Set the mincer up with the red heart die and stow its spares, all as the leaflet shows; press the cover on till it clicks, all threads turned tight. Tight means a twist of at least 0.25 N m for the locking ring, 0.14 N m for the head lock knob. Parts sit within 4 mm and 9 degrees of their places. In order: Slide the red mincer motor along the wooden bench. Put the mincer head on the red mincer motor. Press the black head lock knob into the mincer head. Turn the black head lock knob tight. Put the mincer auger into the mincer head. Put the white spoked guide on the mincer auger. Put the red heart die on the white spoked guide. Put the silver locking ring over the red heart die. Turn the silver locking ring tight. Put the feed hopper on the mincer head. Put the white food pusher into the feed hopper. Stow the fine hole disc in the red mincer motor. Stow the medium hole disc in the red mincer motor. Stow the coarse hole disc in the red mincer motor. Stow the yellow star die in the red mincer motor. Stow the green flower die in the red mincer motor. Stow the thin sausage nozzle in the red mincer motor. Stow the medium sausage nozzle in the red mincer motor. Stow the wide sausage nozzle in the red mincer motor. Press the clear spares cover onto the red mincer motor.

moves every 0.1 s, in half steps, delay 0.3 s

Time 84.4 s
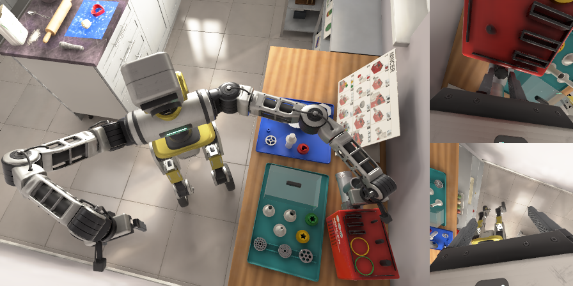C565 R418705279500600500405500469110e359662318 L610765312501600499402501481031e567707371

L503500499500544500500
L502500501500588500500
L503500499500608500500
L503500499500612500500
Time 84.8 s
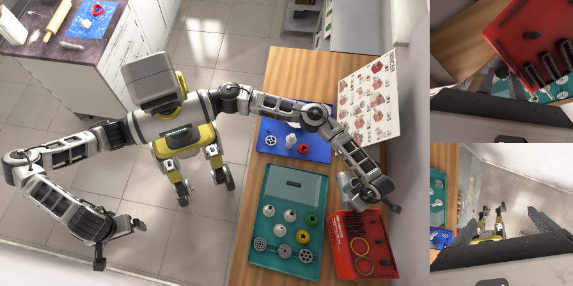C565 R418705279500600500405500469110e359662318 L610765312502600499422501437026e567706371

L501500498500612500500
L501500498500606500500
L499500497500566500500
L496500498500516500510
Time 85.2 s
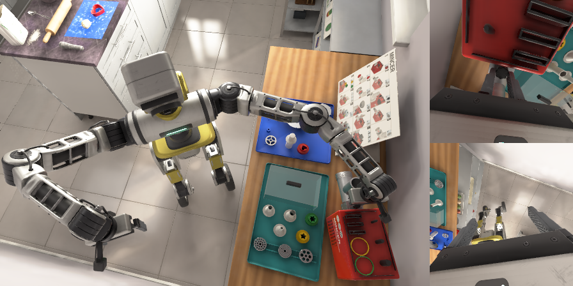C565 R418705279500600500405500469110e359662318 L611765312501600498400501505026e567707371

L494500499500458500505
L494500499500412500500
L499500502500392500500
L498500504500388500500
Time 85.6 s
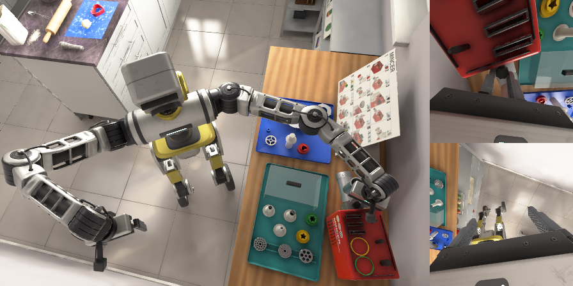C565 R418705279500600500405500469110e359662318 L611765312500600498414501551028e567707370

L497500501500388500500e499490502
L496500498499396502500
L496500498500434500500
L500500500500484500469
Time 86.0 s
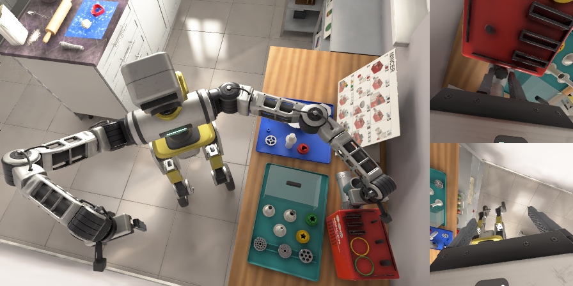C565 R418705279500600500405500469110e359662318 L610765312502600498402501481031e567707372

L503500499500542500500
L504500500500588500500
L504500500500610500500
L503500497500614500500
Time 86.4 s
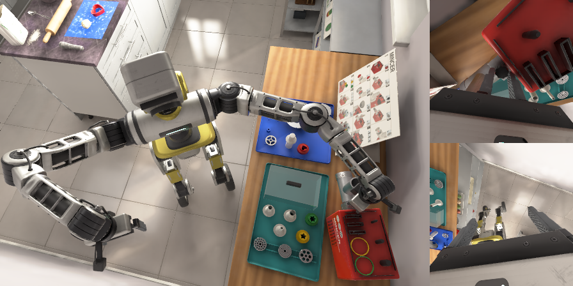C565 R418705279500600500405500469110e359662318 L609765312502600499422501437026e567706371

L502500496500614500500
L500500496500606500500
L497500497500568500500
L497500497500518500510
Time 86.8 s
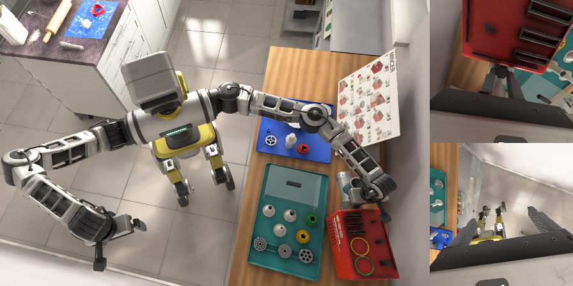C565 R418705279500600500405500469110e359662318 L610765312501600499400501495025e567707371

L495500498499458502506
L492500499498412499500
L497502503500392500500
L498502504500388500500
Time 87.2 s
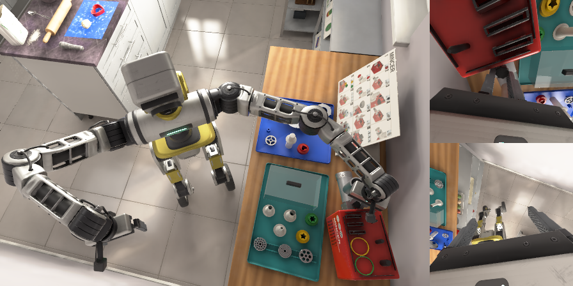C565 R418705279500600500405500469110e359662318 L611765312500600498414501551027e567707370

L498500499500388500500
L497498497500396500500e496494498
L498500499500434500500
L500500500500484500469
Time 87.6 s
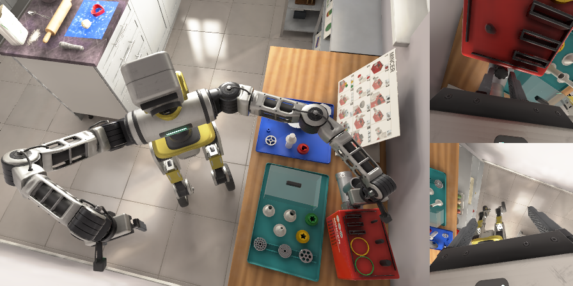C565 R418705279500600500405500469110e359662318 L610766312501600498400501491031e567707372

L503500499500544500500
L503500499500588500500
L503500499499610502500
L503500499500614500500
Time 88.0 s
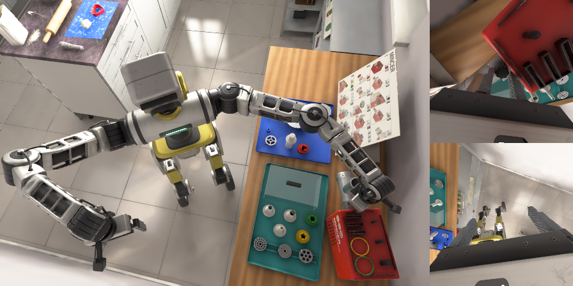C565 R418705279500600500405500469110e359662318 L610765312502600499422501437026e567706371

L502500496500614500500
L502500496499606502500
L499500497500568500500
L496500498500526500500
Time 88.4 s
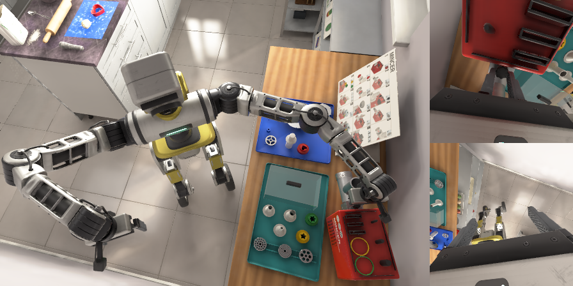C565 R418705279500600500405500469110e359662318 L611765312501600498400501505026e567707371

hold
hold
L494500499499454502510
L492500499499408502505e502494505
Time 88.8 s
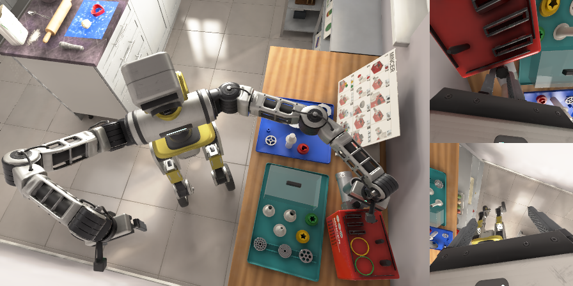C565 R418705279500600500405500469110e359662318 L611765312500600498415501553026e567708370

L496500500500390500500e501490507
L497500501500388500500
L497500501500388500500
L497500501500396500500
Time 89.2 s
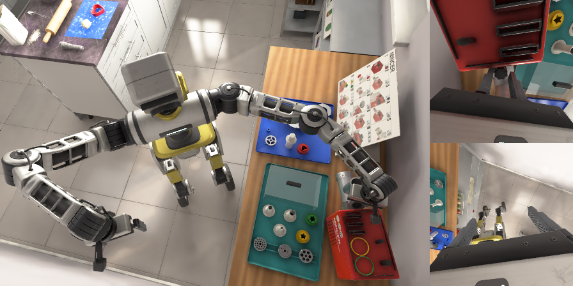C565 R418705279500600500405500469110e359662318 L610765312500600498405501532032e567707371

L498500499500434500500
L500500500500484500469
L503500499500544500500
L503502499500588500500
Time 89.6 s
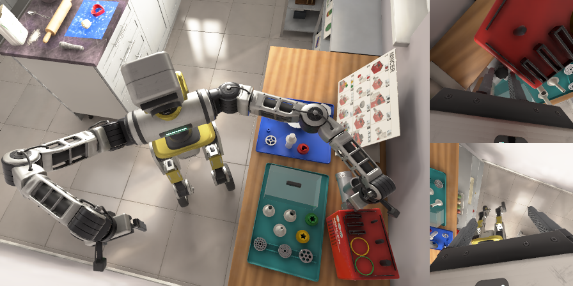C565 R418705279500600500405500469110e359662318 L610765312502600499417501444031e567706371

L503502499500608500500
L503502499499614502500
L501502498499614502500
L501502498500604500500
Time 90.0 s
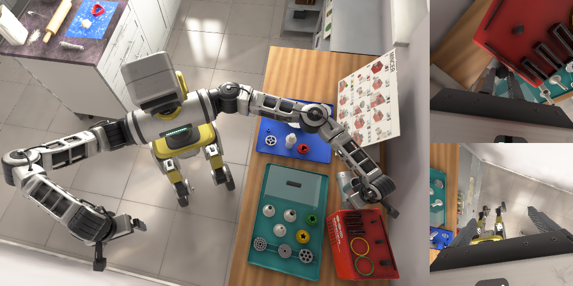C565 R418705279500600500405500469110e359662318 L610765312502600499407501464026e567707371

L499502497500566500500
L496502498499518502510
L494500499499458502506
L496500500500412500500
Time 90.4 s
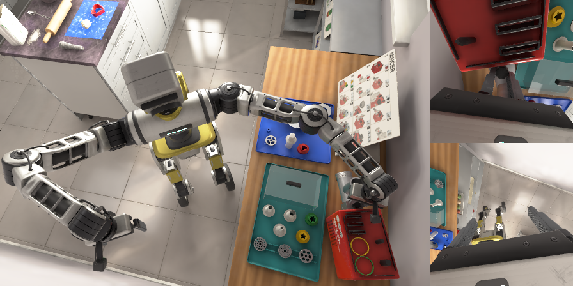C565 R418705279500600500405500469110e359662318 L611765312501600498410501543025e567707371

L499500502500392500500
L497500501500388500500e500490504
L496500498500388500500
L497500497500396500500
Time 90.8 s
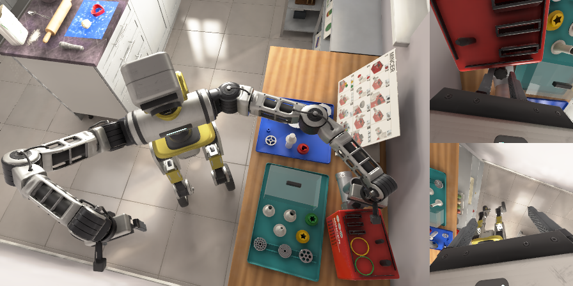C565 R418705279500600500405500469110e359662318 L610765312501600498402501522031e567708371

L498500499500434500500
L500500500500484500469
L503500499500542500500
L503500499500588500500
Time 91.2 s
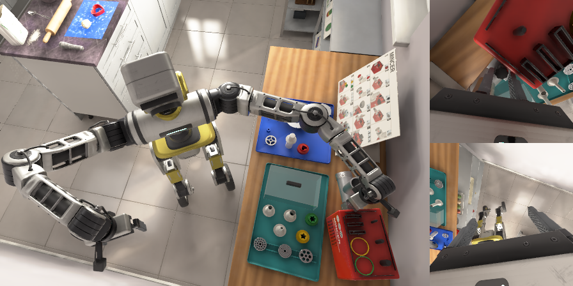C565 R418705279500600500405500469110e359662318 L610766312502600499417501444031e567706371

L503500499499610502500
L503500499500614500500
L502500496500614500500
L502500496499606502500
